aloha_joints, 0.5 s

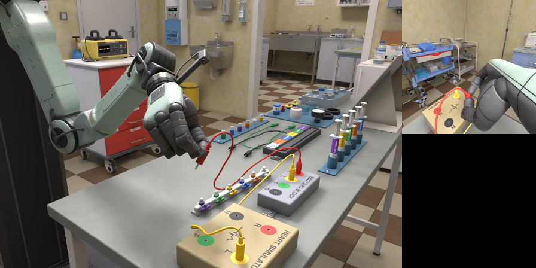R joints -18 16 117 -40 -83 75, 695 60 149, 63 13 -77, 44 -87 22, 0, tips 22 42 129, 24 69 131, 8 54 76, -13 52 67. Torso joints 548. Base. Camera 1053 -318 375, -66 68 -33, 72 70 1
[-0.309, 0.277, 2.044, -0.696, -1.452, 1.318, 0.00, 0.022, 0.042, 0.129, 0.024, 0.069, 0.131, 0.008, 0.054, 0.076, -0.013, 0.052, 0.067, 0.548, 0.000, 0.000, 0.000]

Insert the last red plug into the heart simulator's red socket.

[-0.301, 0.335, 1.774, -0.708, -1.193, 1.811, 0.00, 0.023, 0.050, 0.125, 0.026, 0.061, 0.128, 0.008, 0.054, 0.076, -0.013, 0.052, 0.067, 0.548, 0.000, 0.000, 0.000]
